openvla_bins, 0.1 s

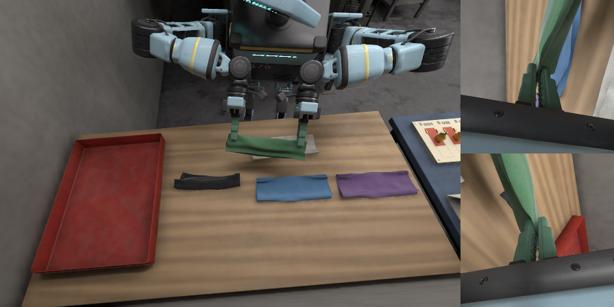R 13 -57 716, -8 98 18, -13 16 -98, 5. L 223 -36 696, -9 98 17, 12 -16 98, 5. Base. Camera 1597, -4 -51 -86

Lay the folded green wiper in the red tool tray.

128 128 128 128 128 128 11 128 128 128 128 128 128 10 140 114 125
